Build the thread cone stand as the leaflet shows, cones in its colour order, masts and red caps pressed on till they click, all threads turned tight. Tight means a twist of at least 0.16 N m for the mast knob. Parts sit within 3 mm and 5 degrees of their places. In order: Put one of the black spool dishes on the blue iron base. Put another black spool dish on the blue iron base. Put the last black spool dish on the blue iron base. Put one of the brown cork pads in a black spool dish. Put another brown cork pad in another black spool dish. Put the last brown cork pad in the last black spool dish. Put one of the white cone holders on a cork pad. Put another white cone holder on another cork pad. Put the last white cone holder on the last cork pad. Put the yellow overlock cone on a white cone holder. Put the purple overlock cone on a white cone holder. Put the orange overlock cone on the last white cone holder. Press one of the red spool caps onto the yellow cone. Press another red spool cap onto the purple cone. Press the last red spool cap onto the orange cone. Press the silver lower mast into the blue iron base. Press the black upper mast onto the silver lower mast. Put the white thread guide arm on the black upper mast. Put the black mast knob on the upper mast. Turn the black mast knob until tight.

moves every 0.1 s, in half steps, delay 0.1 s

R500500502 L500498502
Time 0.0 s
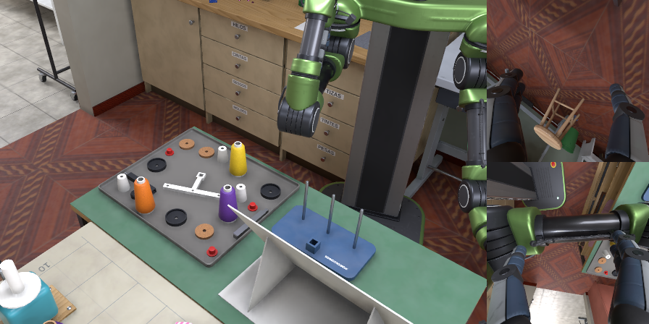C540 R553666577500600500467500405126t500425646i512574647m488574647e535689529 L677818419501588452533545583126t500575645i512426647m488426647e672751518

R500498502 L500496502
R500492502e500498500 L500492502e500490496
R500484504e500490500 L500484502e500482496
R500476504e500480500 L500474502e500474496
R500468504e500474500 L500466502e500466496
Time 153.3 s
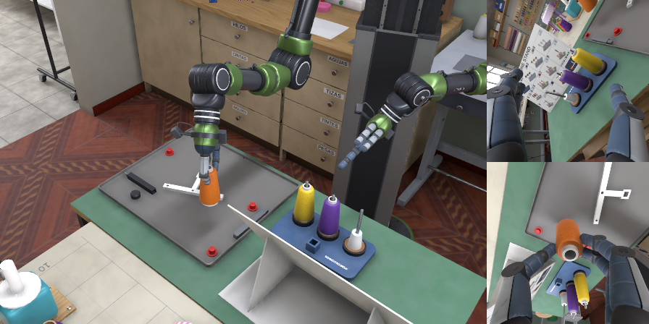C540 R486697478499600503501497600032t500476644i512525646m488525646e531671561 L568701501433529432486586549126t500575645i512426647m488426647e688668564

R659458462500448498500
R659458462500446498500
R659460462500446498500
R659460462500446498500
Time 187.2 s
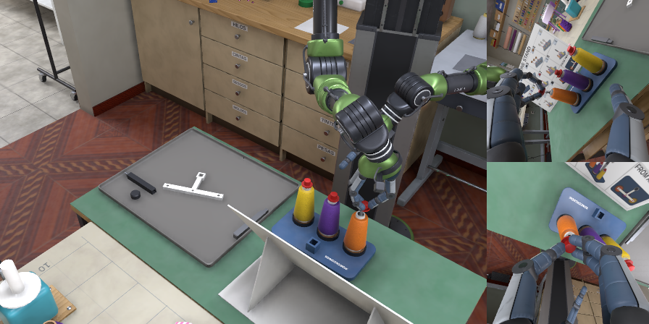C540 R570701457491600501401491512005t500489644i512510646m488512646e552665542 L569701501433529432486586549126t500575645i512426647m488426647e688668564

hold
R498498502
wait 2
R496500502
hold
R494506503
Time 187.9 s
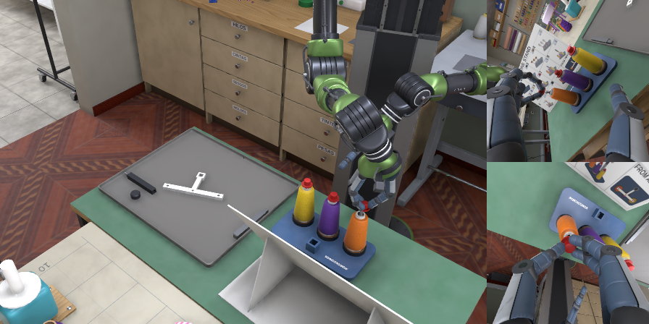C540 R569701457491600501401491512005t500488644i512510646m488511646e552665542 L569701501433528432486586549126t500575645i512426647m488426647e688668564

R494510503
R496516502
R498522502
R500524502
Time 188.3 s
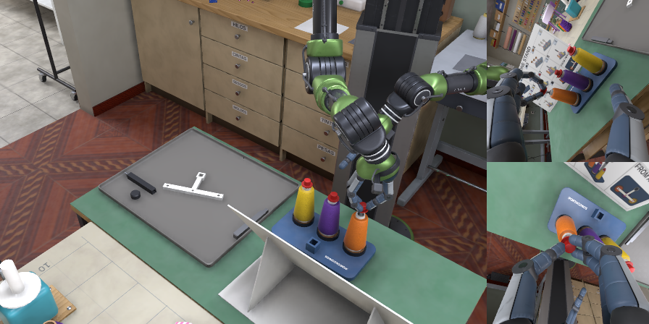C540 R569702457491600501401491512005t500488644i512510646m488511646e552665542 L569701501433529432486586549126t500575645i512426647m488426647e688668564

R500524504
R498520502498500500500
R498516502
hold
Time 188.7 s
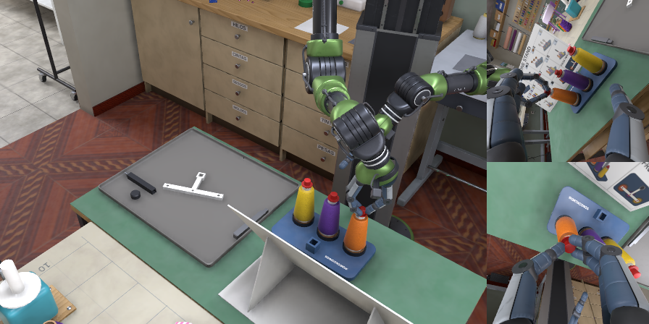C540 R569705457491600501401491512005t500488645i512510646m488511645e552665543 L569701501433528432486586549126t500575645i512426647m488426647e688668564

hold
hold
R498508502
R498502502
R498496502
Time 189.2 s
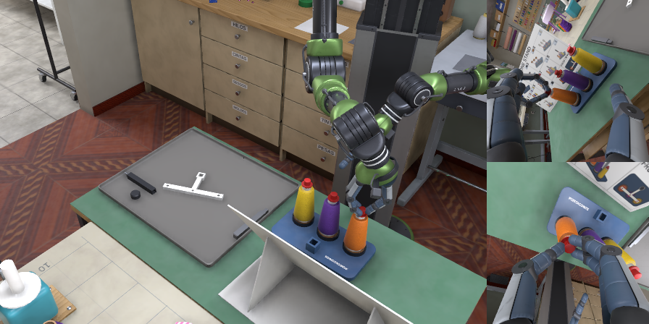C540 R569706457491600500401491512005t500488645i512510646m488511645e552665543 L569701501433528432486586549126t500575645i512426647m488426647e688668564

R498492502
hold
R498492502
hold
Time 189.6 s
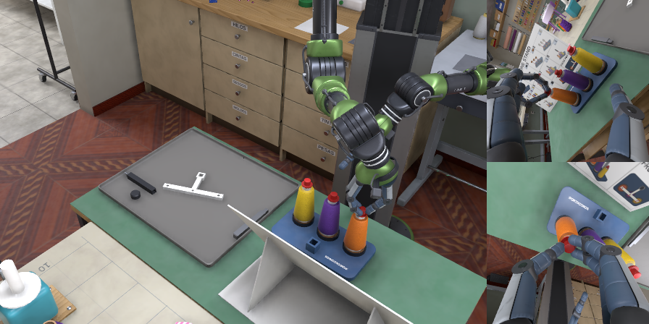C540 R569705457491600501401491512006t500487645i512509646m488511645e552665543 L569701501433529432486586549126t500575645i512426647m488426647e688668564

hold
R498492502500498500500t500506498i500496498m500495498
R498492502500496500500t500501500i500499500m500500499
Rt500499500i500501500m500502500
R498490502t500498500i500503500m500503500
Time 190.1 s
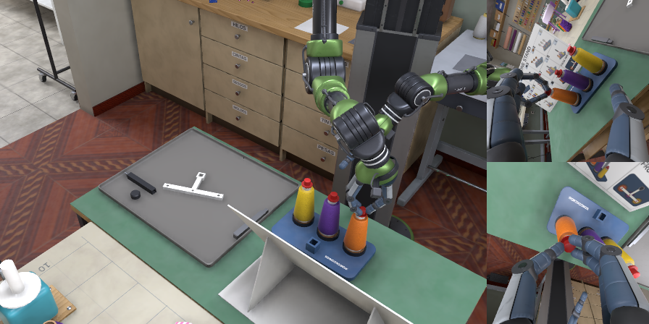C540 R569705457491600501401491511009t500485646i512510646m488512646e551665543 L569701501433528432486586549126t500575645i512426647m488426647e688668564

R500478502500498500500t500497499i500504499m500504500
R498466502t500492499i500510500m500508500
R489448505500502500500t500490500i500511501m500509501
R473442509500506500500t500493500i500509501
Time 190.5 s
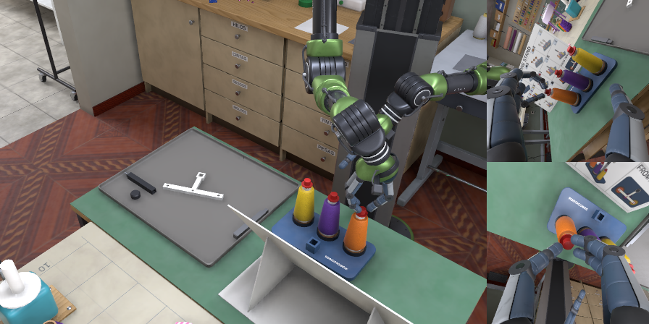C540 R569701457491600501401491510020t500480645i512516646m488518646e551665542 L569701501433528432486586549126t500575645i512426647m488426647e688668564

R440464521500516500500
R407500533500524498500t500499500i500503500m500502500
R376534544500532498500
R360552548500536498500m500501500
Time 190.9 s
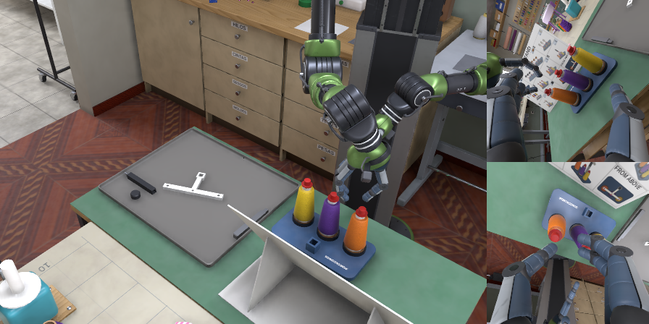C540 R556697461492600501403492521031t500475645i512524647m488523646e547667546 L569701501432528432486586549126t500575645i512426647m488426647e688668564

R353560551500538498500
R353562551500538498500
R353562551500538498500
R353562549500538500500
